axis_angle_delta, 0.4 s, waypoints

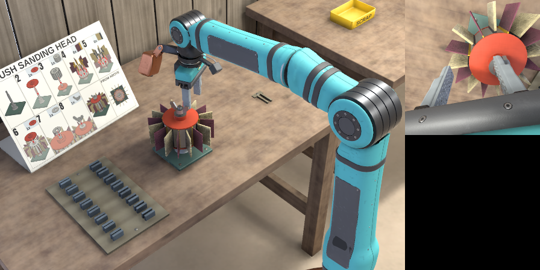R 632 64 977, 0 0 -100, -52 86 0, 61. Camera -522 830 2025, 62 -43 -65, -59 -81 -3

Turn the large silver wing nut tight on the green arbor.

position: 1.8 4.1 -0.1; rotation: -0.02 -0.01 1.00 9.2; gripper: 6.2
